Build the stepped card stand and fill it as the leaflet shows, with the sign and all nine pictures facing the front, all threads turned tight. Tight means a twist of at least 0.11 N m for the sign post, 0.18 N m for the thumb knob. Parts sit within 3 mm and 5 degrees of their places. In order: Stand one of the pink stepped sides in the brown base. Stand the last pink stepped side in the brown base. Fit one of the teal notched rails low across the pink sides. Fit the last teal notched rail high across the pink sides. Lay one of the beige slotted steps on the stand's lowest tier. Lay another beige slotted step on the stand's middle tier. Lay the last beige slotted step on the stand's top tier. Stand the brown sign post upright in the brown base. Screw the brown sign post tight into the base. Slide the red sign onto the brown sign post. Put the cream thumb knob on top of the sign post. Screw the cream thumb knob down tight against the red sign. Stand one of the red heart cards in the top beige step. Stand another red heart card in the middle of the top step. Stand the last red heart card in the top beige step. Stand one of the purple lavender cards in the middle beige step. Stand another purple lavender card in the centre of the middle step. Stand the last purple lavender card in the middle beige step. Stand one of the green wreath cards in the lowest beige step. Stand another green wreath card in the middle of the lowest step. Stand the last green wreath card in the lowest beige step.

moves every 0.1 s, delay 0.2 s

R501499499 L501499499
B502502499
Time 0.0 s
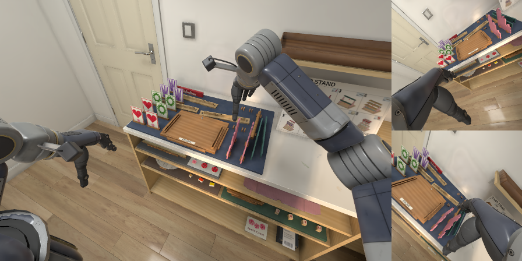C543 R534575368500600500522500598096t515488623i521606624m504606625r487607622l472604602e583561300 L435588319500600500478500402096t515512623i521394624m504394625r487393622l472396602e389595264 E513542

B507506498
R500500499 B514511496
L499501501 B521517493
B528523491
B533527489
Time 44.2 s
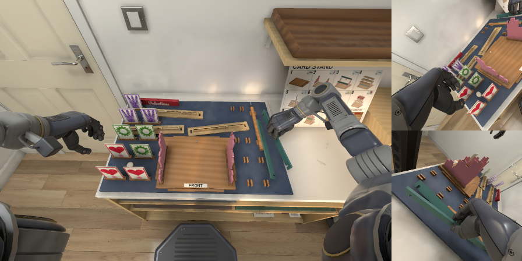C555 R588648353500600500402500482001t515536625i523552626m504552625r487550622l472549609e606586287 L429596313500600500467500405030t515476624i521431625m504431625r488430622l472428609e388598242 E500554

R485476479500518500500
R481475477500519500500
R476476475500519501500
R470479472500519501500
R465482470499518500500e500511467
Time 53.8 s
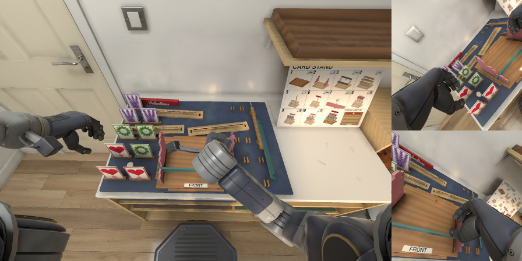C555 R514622318498600503528497596022t515528625i521566626m504566625r487565621l472568609e560624268 L429596313500600500467500405030t515476624i521431625m504431625r488430622l472428609e388598243 E500554

R527493506500511499500e481503486
R530494508500513500500e483501491
R538494511500516500500e487499497
R544495513500518500500e491498503
R546498515499519500500e495498507
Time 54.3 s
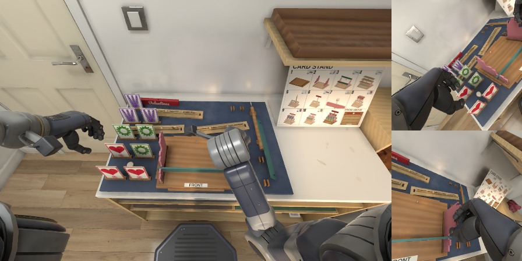C555 R528619322500600503548498588022t515528625i521566626m504566625r487565621l472568609e549627258 L429596313500600500467500405030t515476624i521431625m504431625r488430622l472428609e388598243 E500554

R547501516500519500500
R547505516500518500500
R547510515500518500500
R546514514500518499500
R543519513500519499500
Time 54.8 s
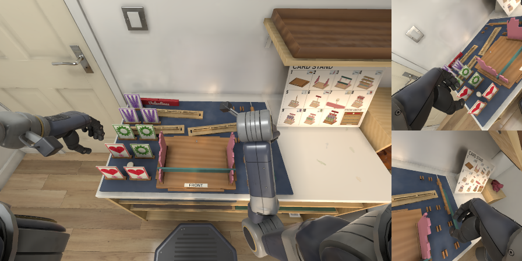C555 R554620330500600501575499566022t515528625i521566626m504566625r487565621l472568609e547626261 L429596313500600500467500405030t515476624i521431625m504431625r488430622l472428609e388598243 E500554

R540524511500519500500
R536529510500518500500
R531533508500518500500
R525535506501518500500
R516534503501516500500
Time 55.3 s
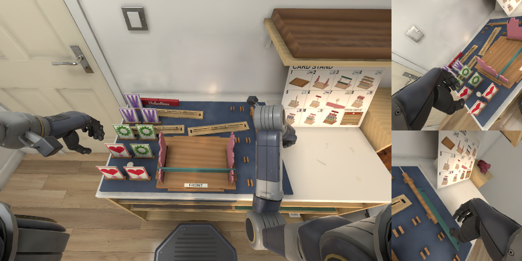C555 R575633337500600500593500536022t515528625i521566626m504566625r487565621l472568609e548626263 L429596313500600500467500405030t515476624i521431625m504431625r488430622l472428609e388598243 E500554

R508528501500512500500
R504520500500506500500
R501512500
R500505499
hold
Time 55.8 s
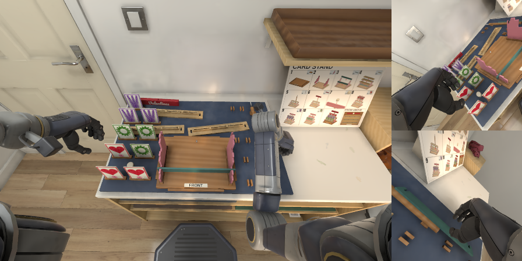C555 R582648339500600500599500515022t515528625i521566626m504566625r487565621l472568609e548626262 L429596313500600500467500405030t515476624i521431625m504431625r488430622l472428609e388598243 E500554

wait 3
R500501499t500494500i500506500m500506500r500507500l500506500
R498502500t500492500i500508500m500508500r500508500l500508500
R497504500i500506500
R497506500r500503500
R498509499
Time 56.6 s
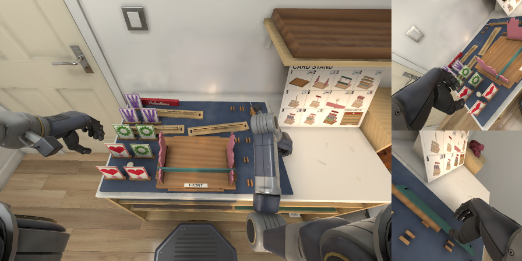C555 R581649339500600500599500515032t515524625i521571626m504571625r487571621l472573609e549626261 L429596313500600500467500405030t515476624i521431625m504431625r488430622l472428609e388598243 E500554

R500511499
R501512499
R501512499
R501510499
R502508499
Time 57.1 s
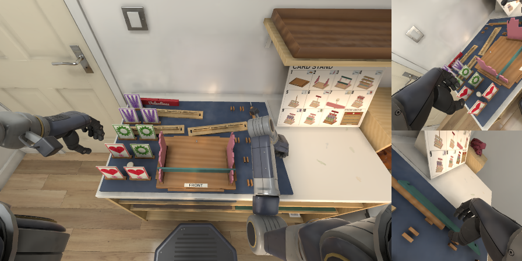C555 R580655339500600500599500515038t515521625i521573626m504574625r487574621l472575609e549627260 L429596313500600500467500405030t515476624i521431625m504431625r488430622l472428609e388598243 E500554

R504505499
R505502499
R505498499
R505496499t500502500i500499500r500498500l501498500
R505495499t500506499i500497499m500499500
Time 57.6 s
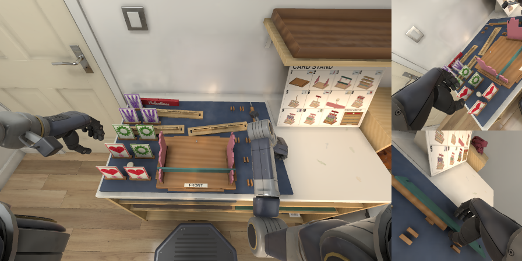C555 R581658339500600500599500515038t515521625i521573626m504574625r487574621l472575609e549627259 L429596313500600500467500405030t515476624i521431625m504431625r488430622l472428609e388598243 E500554

R504496499t500511498i500494499m500498500r500496500l500497500
R504497499t500502500i500497500m500497500
R504497498t500501500m500499500r500496500l500497500
R503497498t501508498i500496499m500497499
R502498499t500499500i500499500m500499500
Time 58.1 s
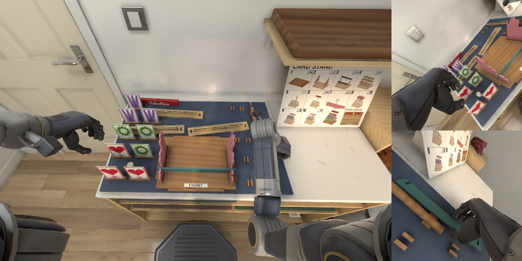C555 R583657339500600500599500515027t515528623i521568625m504572625r487570621l472573609e549627259 L429596313500600500467500405030t515476624i521431625m504431625r488430622l472428609e388598243 E500554

R502499499t500506499i500496499m500498500
Rt499495502i500501501m500498501
Rt500501500i500499500m500499500
Rt501507498i500496499m500498499r500498500l500497500
Rt501513497i500493499m500497499
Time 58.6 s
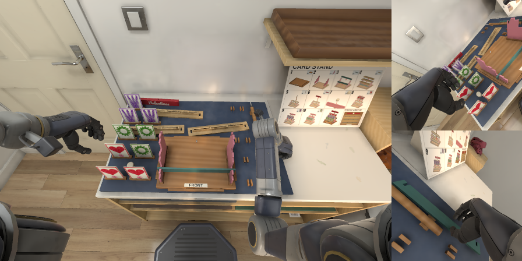C555 R584656339500600500599500515021t515531623i521566625m504569625r487568621l473570609e549627259 L429596313500600500467500405030t515476624i521431625m504431625r488430622l472428609e388598243 E500554

R501500499i500494499r500497500l500496500
Rt501512496i500493498m500496499
R500500499t499490503i500503501m500499501
Rt499492503i500503502m500501501
Rt499488504i500505502m500499501
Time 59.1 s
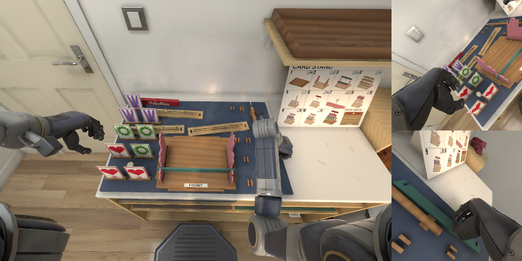C555 R584656339500600500599500515003t516543620i521558623m504565624r487565621l472566609e549627259 L429596313500600500467500405030t515476624i521431625m504431625r488430622l472428609e388598243 E500554

hold
Rt500495501
hold
Rt500497500
hold
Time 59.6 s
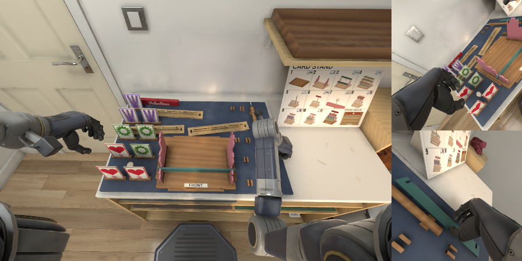C555 R584656339500600500599500515016t515531624i521563625m504563625r487564621l472566609e549627259 L429596313500600500467500405030t515476624i521431625m504431625r488430622l472428609e388598243 E500554

hold
Rt499500500
Rt500501500
hold
R501497499t500501500
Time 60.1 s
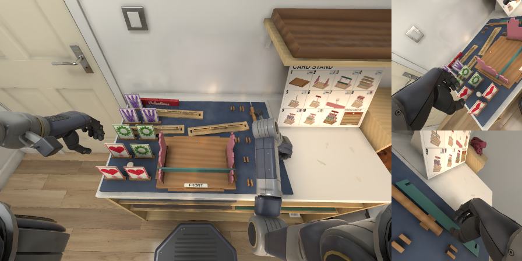C555 R584656339500600500599500515019t515529624i521563625m504563625r487564621l472566609e549627259 L429596313500600500467500405030t515476624i521431625m504431625r488430622l472428609e388598243 E500554

R501495499
R500494499
R500494499
hold
hold
hold
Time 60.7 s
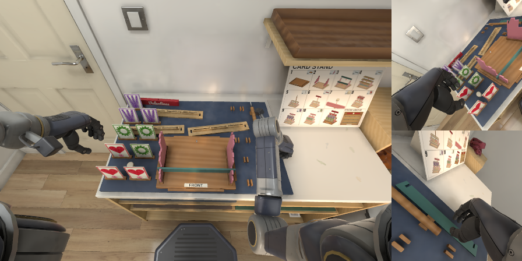C555 R584654339500600500599500515018t515530624i521563625m504563625r487564621l472566609e549627260 L429596313500600500467500405030t515476624i521431625m504431625r488430622l472428609e388598243 E500554

Rt500499500i500502500m500501500
Rt500490502i501513503m500507502r500495498l500499500
Rt500476502i502528502m501521503r501482485l503488495
Rt500467500i502532500m502531502r502477466l507475479
Rt501473498i502527496m502532499r503483453l507475461
Rt500481496m501521497r501496468l503488461
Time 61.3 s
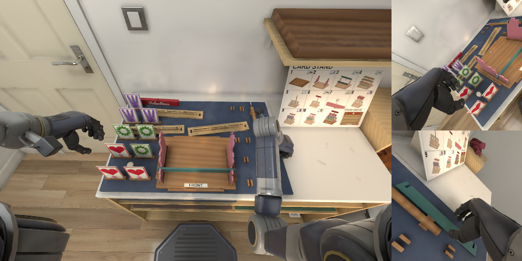C555 R584653339500600500599500515041t515519626i522578628m504573627r488555616l473562608e549627260 L429596313500600500467500405030t515476624i521431625m504431625r488430622l472428609e388598243 E500554

Ri500507498m501511497r500501483l500500478
Rr500501495l499503492
Rr500501497l500501497
R501499499500502500500t500513501i500488501m500491500r500500498l500500497
R501498499500503501500t500517501m500487500
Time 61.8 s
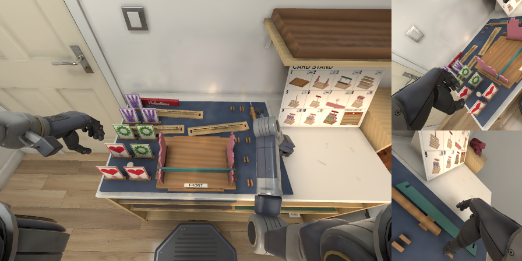C555 R584653339500600500599500515096t515488623i524606624m506606625r490540568l479539563e549627260 L429596313500600500467500405030t515476624i521431625m504431625r488430622l472428609e388598243 E500554

R500498499500504501500t500515501i500488500m500488500
R500498498500505501500t500513500i500489500m500488500
R501497498500504501500t500514500i500488500m500488500
R501497499500504502500t500507500i500488500m500488500
R501497499500505502500t500504500i500494500m500489500
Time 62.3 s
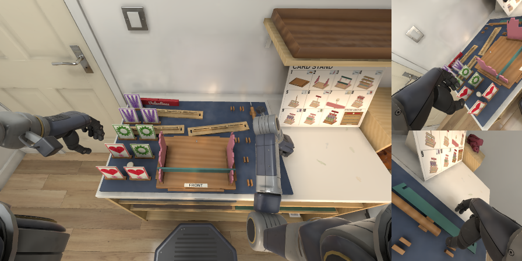C555 R584653339499600500600501509068t515507624i523589625m506591625r490540566l479539560e549626262 L429596313500600500467500405030t515476624i521431625m504431625r488430622l472428609e388598243 E500554

R501497499500504501500t500503500i500495500m500495500
R501498498500504501500i500497500m500496500
R500498498500504502500t500501500i500499500m500499500
R500498499500503501500t501508499i500495499m500495499r500500498l500500498
R501499499500502500500t500502500i500498500m500499500r500500499l500499500
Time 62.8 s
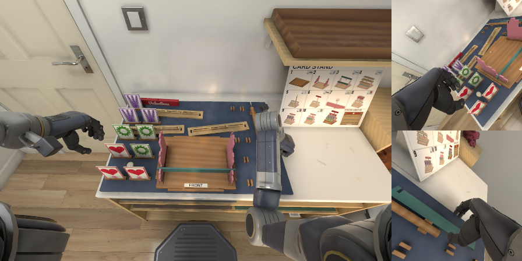C555 R584651338496600500600504501044t515517624i523577625m506577625r490540566l479539560e548625264 L429596313500600500467500405030t515476624i521431625m504431625r488430622l472428609e388598243 E500554

Rt500499500i501500500m500501500r500500501
Ri500502501r500500501
Ri500501500
hold
hold
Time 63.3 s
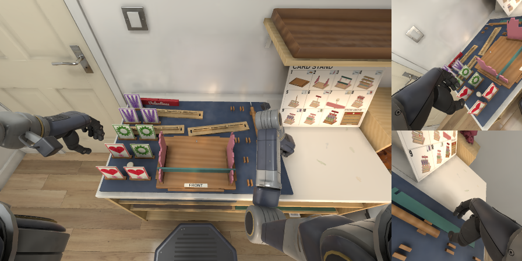C555 R584651338495600500600505498042t515518624i524575626m506576625r490540566l478538560e548625265 L429596313500600500467500405030t515476624i521431625m504431625r488430622l472428609e388598243 E500554

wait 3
R500505499
R499511499
R499515499
R499516500
R500515499
R500511499
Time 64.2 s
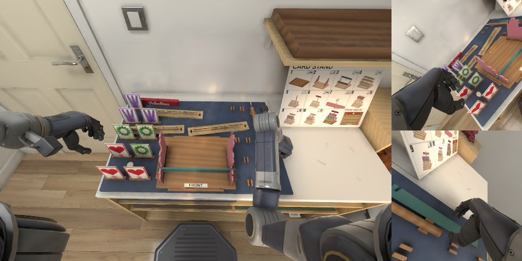C555 R584655338495600500600505498042t515518624i524575625m506576625r490540566l478538560e548626264 L429596313500600500467500405030t515476624i521431625m504431625r488430622l472428609e388598243 E500554

R500506499
Rt500505500i500496500m500496500
hold
hold
Rt500504500m500496500
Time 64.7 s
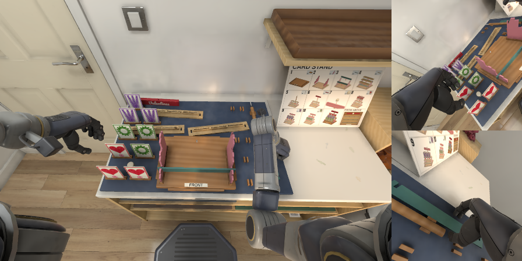C555 R584659339496600501600504498040t515519624i524575625m506575625r490540566l478538560e549626263 L429596313500600500467500405030t515476624i521431625m504431625r488430622l472428609e389598243 E500554

Ri500496500
Rt500503500i500501500m500496500
Rt500504500m500496500
hold
Ri500499500m500499500
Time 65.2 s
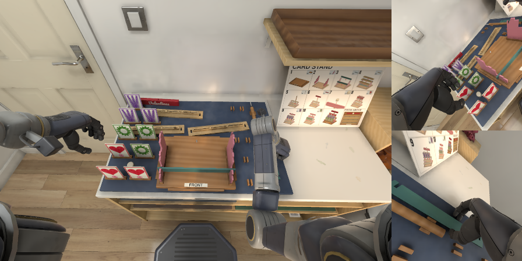C555 R584659339497600501600503497031t515525624i524574625m506568625r490540566l478538560e549626263 L429596313500600500467500405030t515476624i521431625m504431625r488430622l472428609e388598243 E500554

Rt500505498i500497500m500498499r500501498l501501499
Rt500506498i500496500m500497499l501501498
Rr500500498
Rm500496499r500500498l500500498
hold
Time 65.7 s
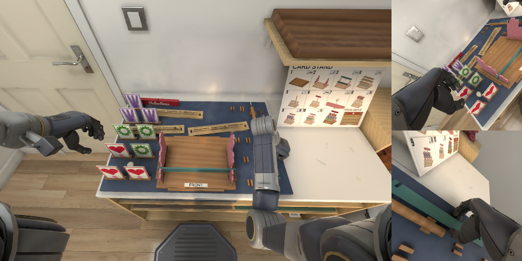C555 R584659339496600501600504498028t515528624i523574625m506568625r490541565l479539559e549626263 L429596313500600500467500405030t515476624i521431625m504431625r488430622l472428609e388598243 E500554

Rt501504500
hold
hold
hold
hold
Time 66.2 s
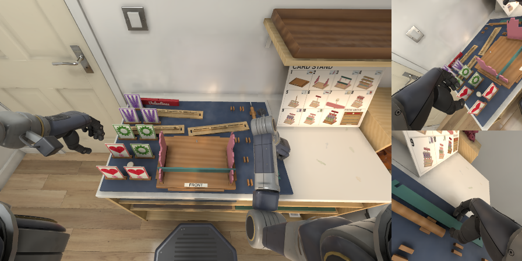C555 R584659339496600501600504497027t515528624i524574625m507567625r490541563l479539557e549626263 L429596313500600500467500405030t515476624i521431625m504431625r488430622l472428609e388598243 E500554

hold
R500503499
R500500499
R500496499
R500491499
